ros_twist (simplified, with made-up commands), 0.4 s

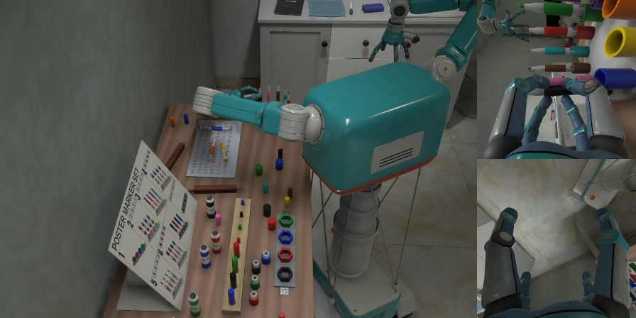R 342 -320 225, 0 0 -100, 31 95 0, 126, tips 0 -73 123, 72 0 123, 0 72 123, -72 0 123. L 504 177 95, -14 -98 -11, -72 17 -67, 25, tips 0 20 123, 22 0 123, 0 -18 122, -19 0 124. Base. Camera -950 879 1259, 68 -28 -68, -41 -91 -4

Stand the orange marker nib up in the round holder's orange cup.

right_twist: {linear: {x: 0.000, y: 0.000, z: 0.000}, angular: {x: 0.00, y: 0.00, z: 0.00}}
right_gripper: {position: 0.126}
right_thumb: {thumb_x: 0.000, thumb_y: 0.000, thumb_z: 0.000}
right_index: {index_x: 0.000, index_y: 0.000, index_z: 0.000}
right_middle: {middle_x: 0.000, middle_y: 0.000, middle_z: 0.000}
right_ring: {ring_x: 0.000, ring_y: 0.000, ring_z: 0.000}
left_twist: {linear: {x: -0.025, y: 0.088, z: 0.025}, angular: {x: 0.11, y: -0.22, z: -0.24}}
left_gripper: {position: 0.034}
left_thumb: {thumb_x: 0.000, thumb_y: 0.006, thumb_z: -0.002}
left_index: {index_x: 0.001, index_y: 0.000, index_z: 0.000}
left_middle: {middle_x: 0.000, middle_y: -0.006, middle_z: 0.002}
left_ring: {ring_x: -0.009, ring_y: 0.000, ring_z: -0.003}
cmd_vel: {linear: {x: 0.000, y: 0.000}, angular: {z: 0.000}}
